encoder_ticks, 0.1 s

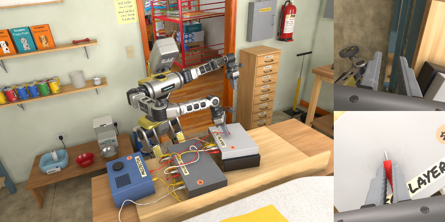R joints 92 10 -90 77 -101 73 37, 543 45 168, 32 20 -93, 53 -85 -1, 10. L joints 108 89 -81 119 -84 107 -87, 339 405 271, 16 5 -99, 88 -46 12, 24. Torso joints 395. Base. Camera 1179 -850 897, -70 54 -47, 65 76 -10
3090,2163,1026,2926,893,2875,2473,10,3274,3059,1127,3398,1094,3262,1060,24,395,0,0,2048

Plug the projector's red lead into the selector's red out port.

3118,2236,1050,2985,926,2900,2424,0,3274,3059,1127,3398,1094,3262,1060,24,395,0,0,2048
